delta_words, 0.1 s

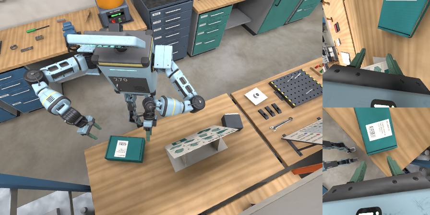R -447 938 353, 36 92 -16, -13 -12 -98, 60. L -112 931 325, -5 77 -64, 7 64 77, 60. Base. Camera 1151, -3 87 49, 100 4 0

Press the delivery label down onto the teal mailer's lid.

done
